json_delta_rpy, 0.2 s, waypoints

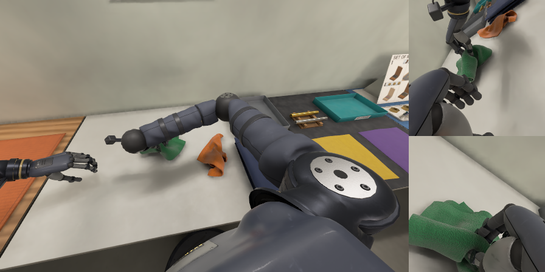R 548 -82 68, 7 -6 -100, 79 -60 9, 3, tips 14 42 122, 19 61 126, 3 61 126, -13 55 122, -27 56 109. L 558 196 87, -2 -31 -95, 7 95 -31, 50, tips 15 -14 125, 21 -79 126, 4 -80 126, -12 -80 122, -28 -82 110. Base. Head -34 49. Camera 115 -44 570, 54 -37 -75, -56 -83 0

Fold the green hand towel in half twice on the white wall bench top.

{"right": {"position": {"x": -20.5, "y": 8.4, "z": -10.1}, "rotation": {"roll": -0.6, "pitch": -0.8, "yaw": 6.0}, "grip": 0.00, "thumb": {"thumb_x": 5.4, "thumb_y": 29.0, "thumb_z": -15.9}, "index": {"index_x": 0.8, "index_y": -22.3, "index_z": -9.0}, "middle": {"middle_x": 1.1, "middle_y": -11.2, "middle_z": -5.3}, "ring": {"ring_x": 0.4, "ring_y": -0.4, "ring_z": -0.6}, "little": {"little_x": 0.1, "little_y": 0.0, "little_z": 0.0}}, "left": {"position": {"x": -0.2, "y": -0.1, "z": -0.1}, "thumb": {"thumb_x": -0.1, "thumb_y": -0.4, "thumb_z": 0.0}, "index": {"index_x": 0.0, "index_y": 0.2, "index_z": 0.0}, "middle": {"middle_x": 0.0, "middle_y": 0.1, "middle_z": 0.0}, "ring": {"ring_x": 0.0, "ring_y": 0.2, "ring_z": 0.0}}, "head": {"pan": 0.1, "tilt": 0.0}}
